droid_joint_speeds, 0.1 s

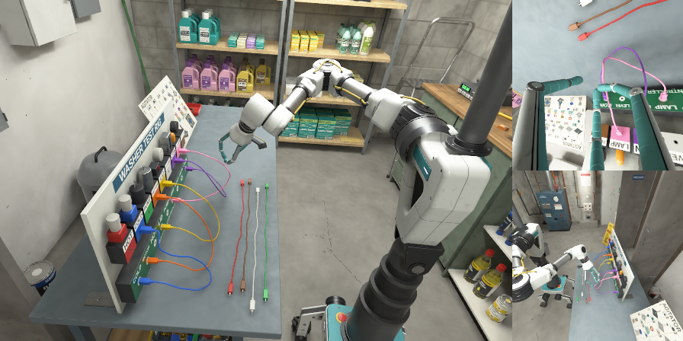R joints 105 53 -108 124 60 -89 23, 624 -284 171, 41 -31 -86, 64 77 3, 21, tips 0 -40 199, 5 3 199, -5 0 198. Torso joints 297. Base. Camera 395 642 783, 10 -81 -57, -99 -16 6

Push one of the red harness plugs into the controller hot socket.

[-0.18, -0.01, -0.02, -0.09, 0.01, -0.19, 0.65, 0.90, 0.000, 0.000, 0.000, 0.000, 0.000, 0.000, 0.000, 0.000, 0.000, 0.000, 0.000, 0.000, 0.00]
